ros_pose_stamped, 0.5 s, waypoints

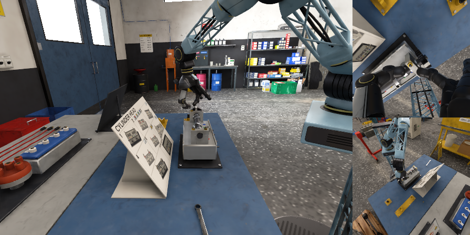R 687 151 191, -7 -10 -99, -12 -99 11, 25, tips 0 -25 158, 30 124 157, 0 23 160, -30 124 157. Base. Camera 149 944 465, 60 -73 -33, -78 -62 -3
pose: {position: {x: 0.6867, y: 0.1509, z: 0.1914}, orientation: {x: 0.996, y: -0.060, z: -0.032, w: 0.052}}
gripper: {position: 0.0245}
thumb: {thumb_x: 0.0000, thumb_y: -0.0252, thumb_z: 0.1582}
index: {index_x: 0.0303, index_y: 0.1242, index_z: 0.1569}
middle: {middle_x: 0.0000, middle_y: 0.0226, middle_z: 0.1603}
ring: {ring_x: -0.0303, ring_y: 0.1244, ring_z: 0.1572}
base: {forward: 0.0000, left: 0.0000, turn_left: 0.000}

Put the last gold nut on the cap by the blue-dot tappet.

pose: {position: {x: 0.6872, y: 0.1512, z: 0.3253}, orientation: {x: 0.996, y: -0.060, z: -0.031, w: 0.052}}
gripper: {position: 0.0247}
thumb: {thumb_x: 0.0000, thumb_y: -0.0256, thumb_z: 0.1582}
index: {index_x: 0.0303, index_y: 0.1243, index_z: 0.1568}
middle: {middle_x: 0.0000, middle_y: 0.0235, middle_z: 0.1605}
ring: {ring_x: -0.0303, ring_y: 0.1245, ring_z: 0.1576}
base: {forward: 0.0000, left: 0.0001, turn_left: 0.000}
